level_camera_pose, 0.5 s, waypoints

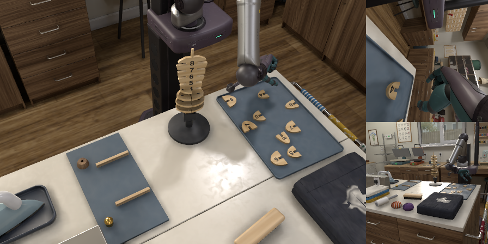R 351 985 1092, 72 68 17, -9 -15 98, 35, tips 15 12 125, 15 81 126, 7 44 74, -10 41 66, -22 40 60. Base. Camera 1950, 1 75 66, 100 -1 0
R588746523572568517491485598035t500500500i500500500m500500500r500500500l500500500 B500500500

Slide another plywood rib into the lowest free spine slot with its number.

R581759517572559537454500589036r500500499
